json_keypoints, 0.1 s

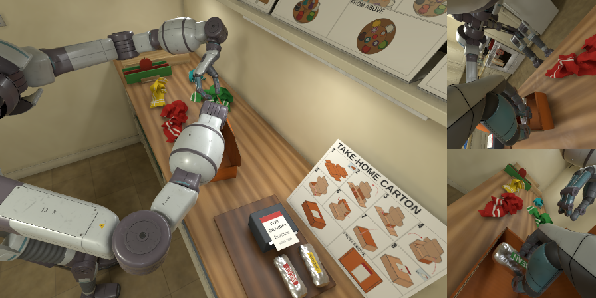R 739 82 952, 17 0 -99, 1 100 0, 44, tips 22 25 153, 29 90 155, 6 90 155. L 770 239 1087, 28 -40 -87, 89 44 9, 32, tips 21 -32 153, 30 -84 154, 6 -85 155. Base. Camera 594 -669 1659, 18 69 -70, 97 -23 2
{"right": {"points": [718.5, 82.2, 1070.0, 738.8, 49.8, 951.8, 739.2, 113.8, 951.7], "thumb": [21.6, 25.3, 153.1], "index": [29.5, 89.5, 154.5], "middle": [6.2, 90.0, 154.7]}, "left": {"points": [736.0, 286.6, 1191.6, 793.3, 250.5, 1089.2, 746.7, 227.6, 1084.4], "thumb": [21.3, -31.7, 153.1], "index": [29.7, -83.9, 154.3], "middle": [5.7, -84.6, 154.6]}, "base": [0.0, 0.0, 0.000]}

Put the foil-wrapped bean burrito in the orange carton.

{"right": {"points": [722.5, 81.8, 1036.9, 743.3, 56.7, 918.8, 743.6, 106.2, 918.7], "thumb": [22.4, 36.8, 151.2], "index": [30.0, 82.1, 153.2], "middle": [5.6, 85.6, 153.2]}, "left": {"points": [736.5, 286.6, 1191.7, 793.9, 250.4, 1089.4, 747.2, 227.5, 1084.6], "thumb": [21.1, -32.2, 153.3], "middle": [5.7, -85.0, 154.4]}, "base": [0.1, 0.2, 0.000]}
